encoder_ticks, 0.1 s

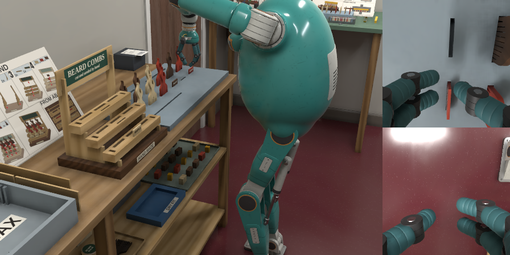R joints -3 60 -74 90 7 -31 -15, 16 -390 491, 1 -2 -100, 0 100 -2, 21, tips 0 -20 146, 12 18 146, -12 18 146. L joints 114 20 -100 84 -70 67 80, 416 -81 945, 2 0 -100, 100 -1 2, 14, tips 0 16 145, 12 -15 147, -12 -15 147. Torso joints 487. Base. Camera -377 1788 1586, 35 -83 -43, -92 -38 -1
2012,2726,1210,3077,2126,1691,1877,21,0,-20,146,12,18,146,-12,18,146,3342,2278,913,3003,1248,2806,2955,14,0,16,145,12,-15,147,-12,-15,147,487,0,0,2048

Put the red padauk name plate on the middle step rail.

2012,2725,1210,3078,2125,1691,1878,21,0,-20,146,12,18,146,-12,18,146,3332,2207,921,2911,1250,2815,2939,15,0,17,145,12,-16,147,-12,-15,147,487,0,0,2048
